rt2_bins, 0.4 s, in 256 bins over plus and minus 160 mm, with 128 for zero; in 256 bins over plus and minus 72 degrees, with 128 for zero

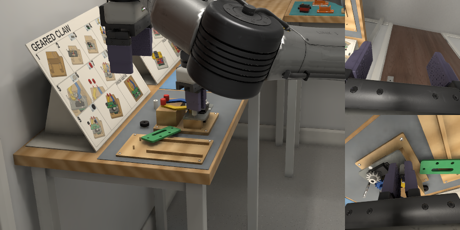R 487 -99 75, 0 -1 -100, 34 94 0, 11. L 499 292 315, 0 0 -100, 0 100 0, 94. Camera 148 1203 605, 27 -88 -38, -96 -28 -4

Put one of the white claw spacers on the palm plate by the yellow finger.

0 128 128 123 128 128 128 184 128 128 128 128 128 128 0
